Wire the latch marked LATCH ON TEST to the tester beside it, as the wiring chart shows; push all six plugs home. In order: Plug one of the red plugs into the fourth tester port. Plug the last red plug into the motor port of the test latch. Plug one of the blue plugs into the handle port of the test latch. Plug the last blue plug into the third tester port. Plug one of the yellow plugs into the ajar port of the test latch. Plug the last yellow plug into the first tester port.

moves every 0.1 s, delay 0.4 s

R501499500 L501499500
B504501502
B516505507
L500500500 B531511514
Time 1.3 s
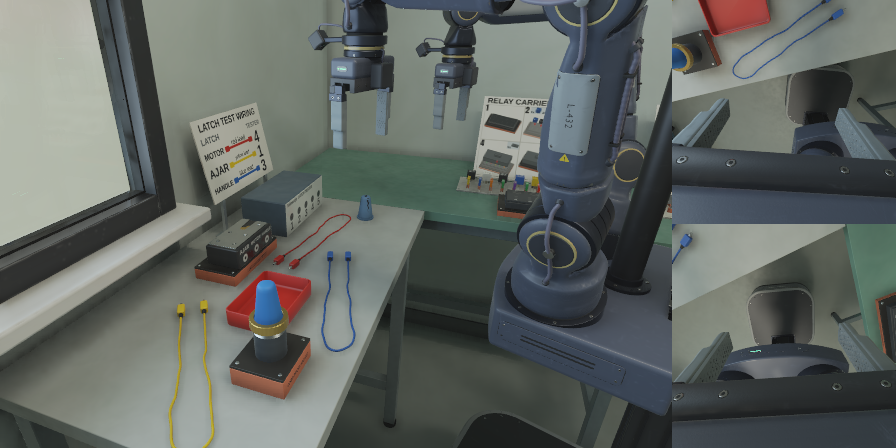C525 R565550496500600500562500578110e643486498 L511543429500600500562500578110e568488376

B544515520
B551518524
R499501500 B553519524
B549518522
B540514518
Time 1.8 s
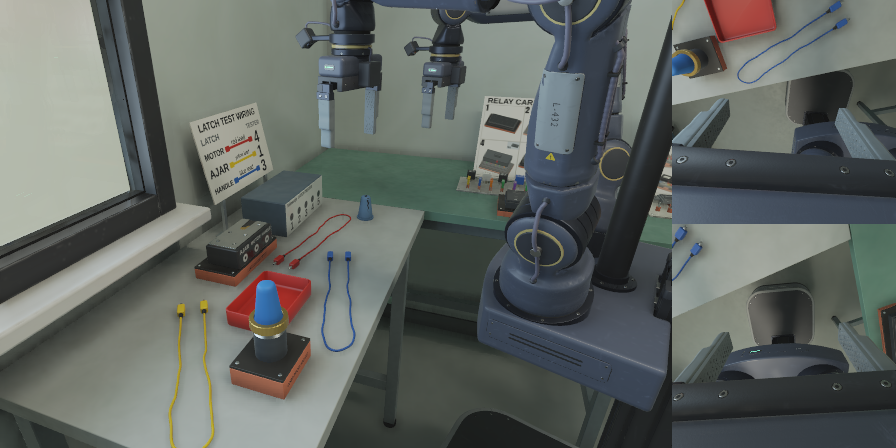C525 R555549497500600500560500580110e635486501 L503542429500600500560500580110e563488377

B526509513
hold
hold
hold
hold
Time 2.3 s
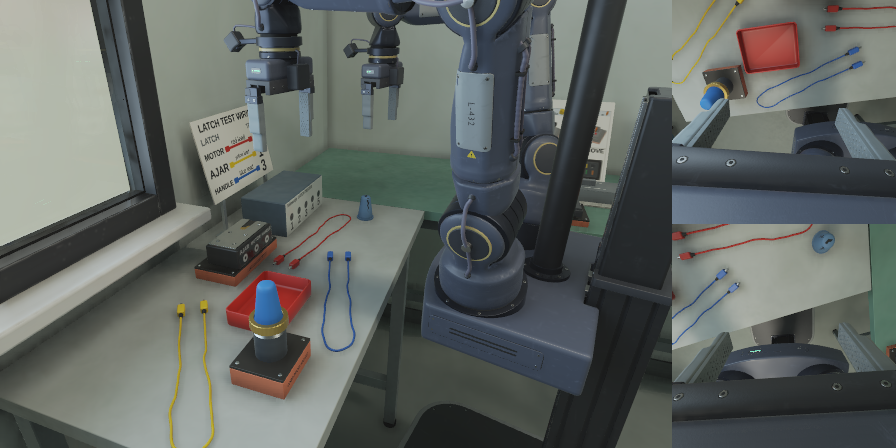C525 R524550499501600500554500584110e604486509 L477543427501600500554500584110e542488380

hold
hold
hold
R503499500 L502501501500499500460
R511500503 L500510506500496500460
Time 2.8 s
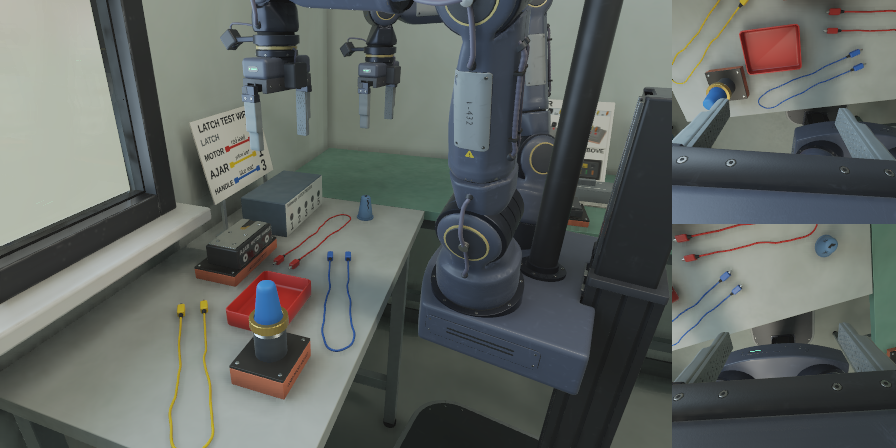C525 R523550499500600500553500585110e601486510 L477543427500600500553500585110e540488380

R521500506 L498521512500491501460
R534499510 L497532519500482501460
R543499512 L497540525501474501460
R548500514 L496546528502467502460
R549500514 L495546529502463502462
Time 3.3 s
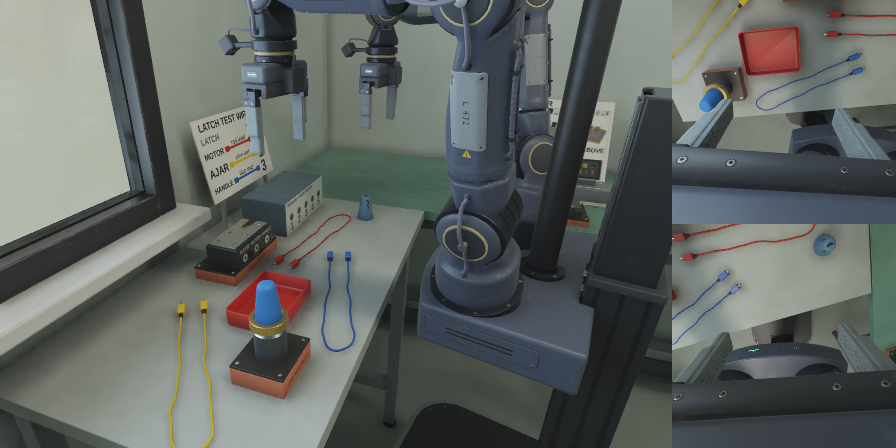C525 R526550500500600500553500585110e602486510 L476546428500600500550500587096e539488381

R550499514 L495546530502462502500
R550499514 L495547530503462502500
R547499513 L495546529503462502500
R543500512 L495546529503462501500
R534500510 L494546529503462501500
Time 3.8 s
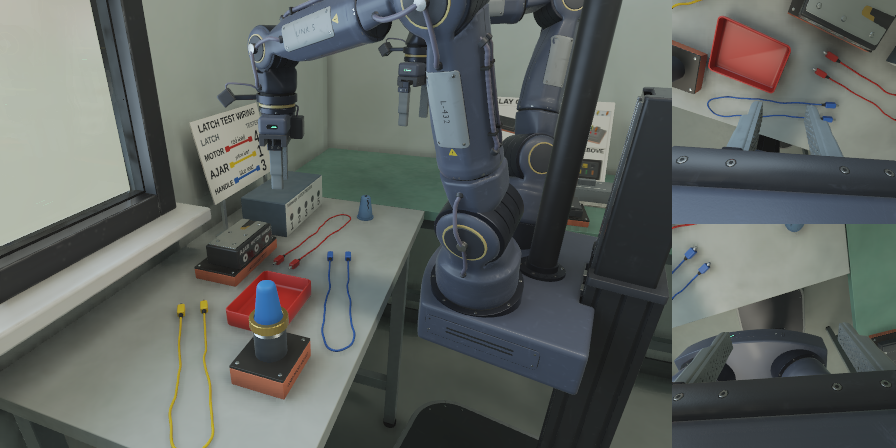C525 R548550506500600500553500585110e624488514 L473568442498600501497499600036e530489387

R526499507 L494547529504461501500
R514499503 L494544527504465502500
L495537524503472501500
L496528518502481501500
L497517511502490501500
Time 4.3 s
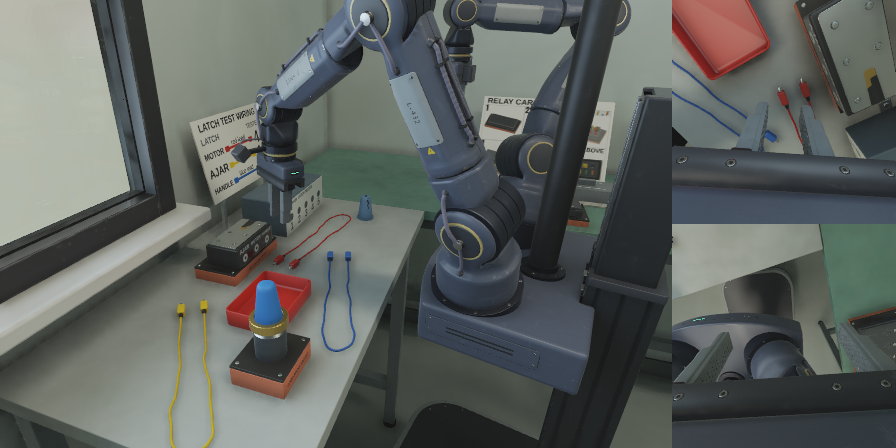C525 R569550513500600500553500585110e647496514 L470593458495600502434495575032e517492403

L499508505
L500502501
hold
L500499499500500500500
hold
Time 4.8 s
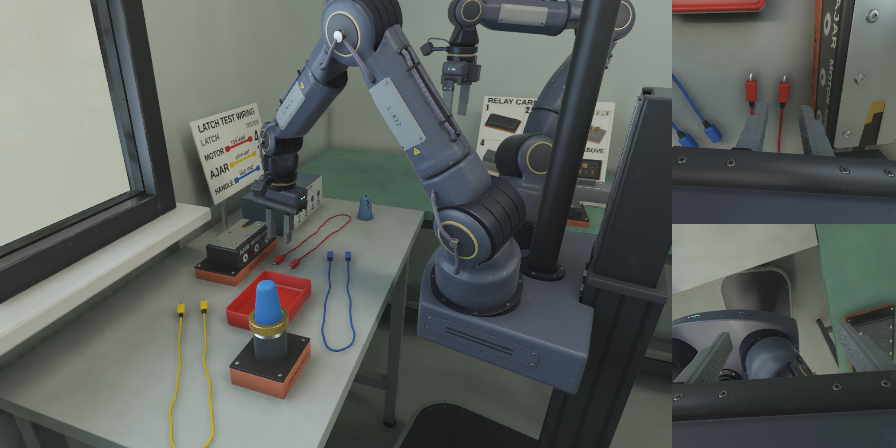C525 R571550514500600500553500585110e650497514 L468609467492600504411491545032e509498419

hold
hold
R501499498 L501499499
hold
L501499499
R501499499
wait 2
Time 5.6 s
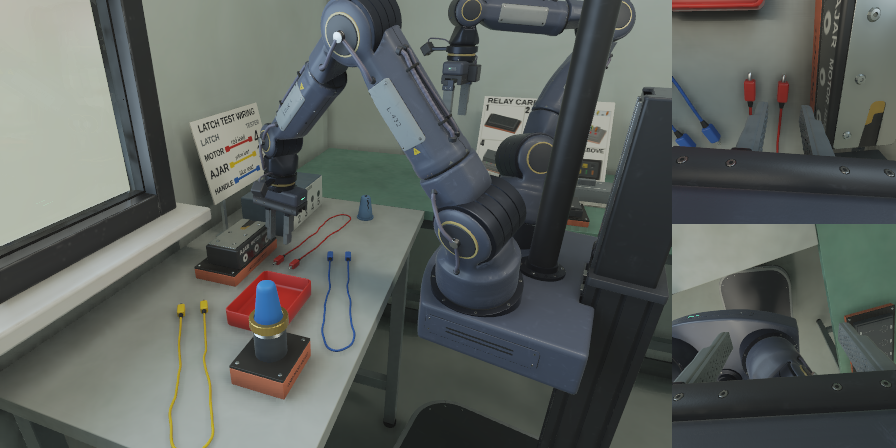C525 R572550513500600500553500585110e649497514 L468609467492600504411491545032e509499419

L500509499
L500520499
L499527499
L499527499
L499521499500499500500
L500513499
L500505500
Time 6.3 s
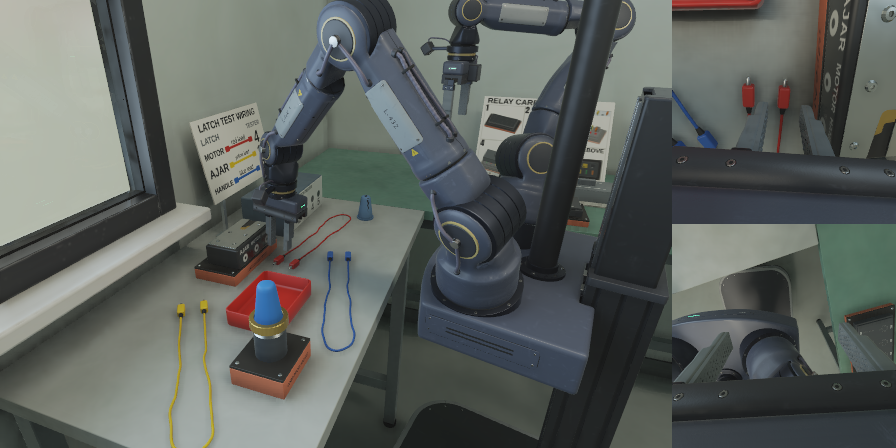C525 R572550513500600500553500585110e650497514 L467615467492600504411491545032e507500421

hold
hold
hold
L501499499500500500468
hold
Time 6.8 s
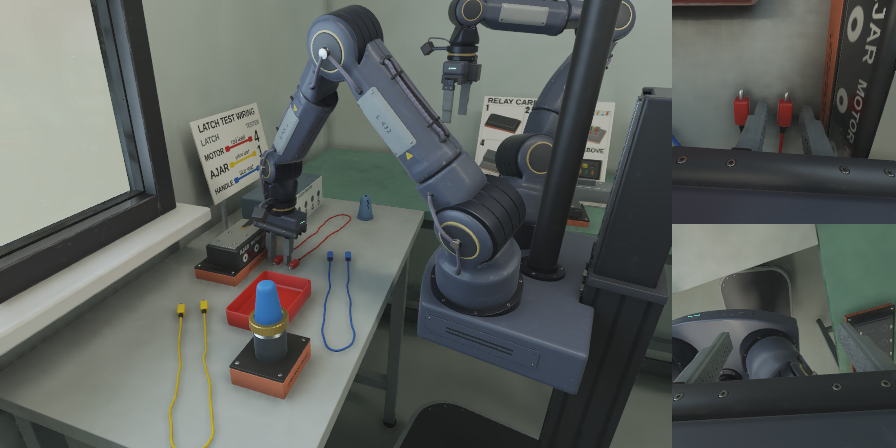C525 R572550513500600500553500585110e650497514 L467623467492600504411492544032e504505426

hold
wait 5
L501494499500501500500
L502483499500502500500
L503469501500506500500
L505458504500512500500
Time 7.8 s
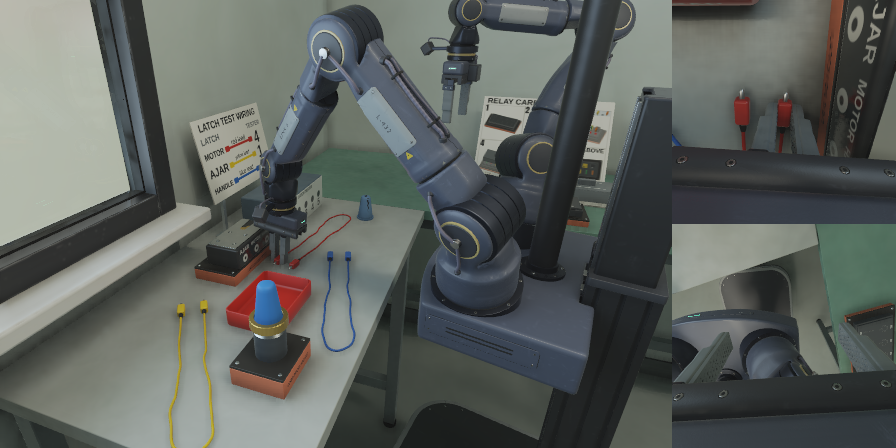C525 R572550513500600500553500585110e650497514 L467623467492600504411492544013e504505426

L509455513499519500500
L513462526499524499500e506495494
L515474538498526499500e499503507
L515486546499526499500
L517495550499525499500
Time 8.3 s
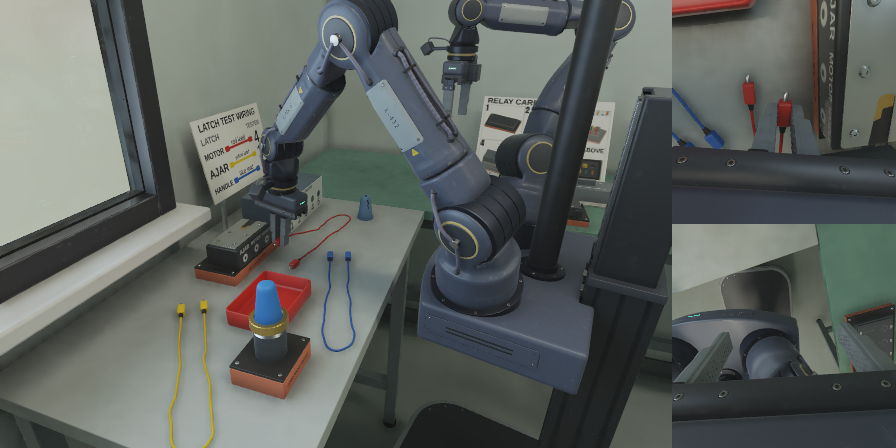C525 R572550513500600500553500585110e650497514 L468609469493600505417491556013e508500420

L519498552500525500500
L519499550500525500500
L519500549501525500500
L520502550501525500500
L521502549501525500500
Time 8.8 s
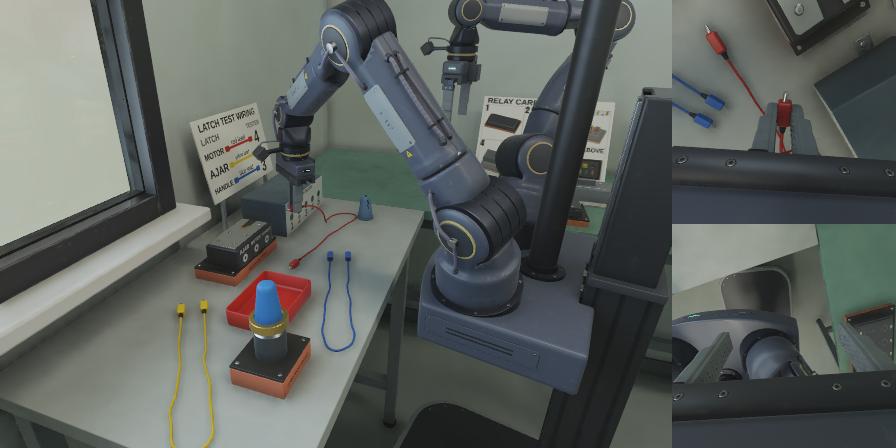C525 R571550513500600500553500585110e649497514 L476599491497600504451495587013e508501426

L520504548501525500500
L520506548501525500500
L517514543501524500500
L510525533501522500500
L503528520501516500500
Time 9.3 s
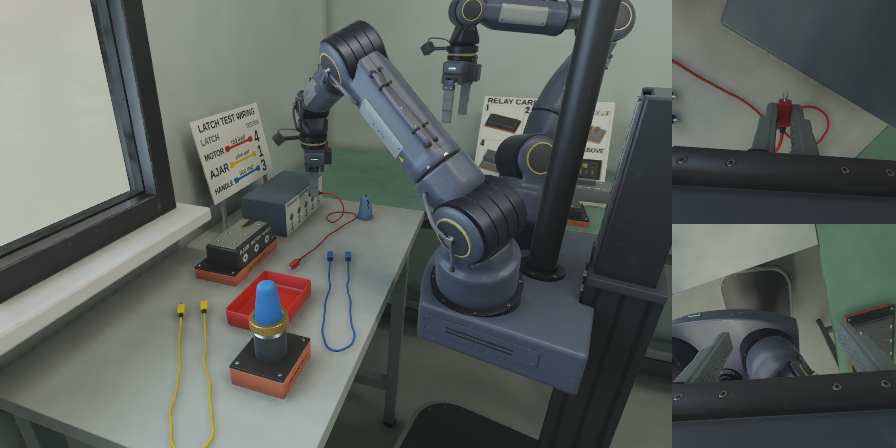C525 R572550514500600500553500585110e650497514 L486600518499600506495494600013e507511443

L499523509501510500500
L498514502501505500500
hold
L500500499
hold
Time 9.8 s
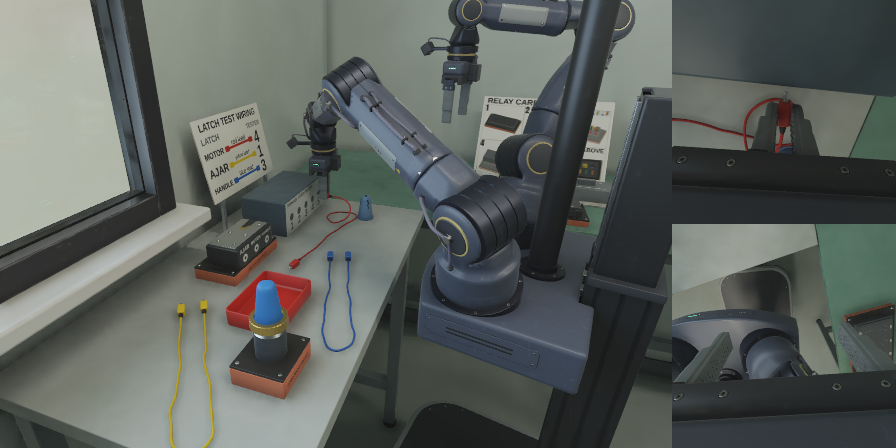C525 R572550514500600500553500585110e650497514 L492610536502600506532494595013e507526459

hold
L497500500
L493500501
L492500501
L494499501
L495499501
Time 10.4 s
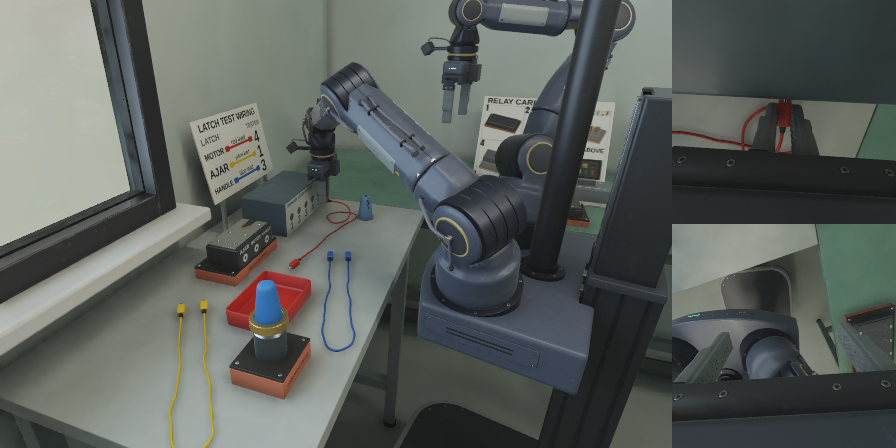C525 R572550514500600500553500585110e650497514 L491613536502600507535493594013e507528460

L494499501
L492500502
L490500503
L489500503
L489500503
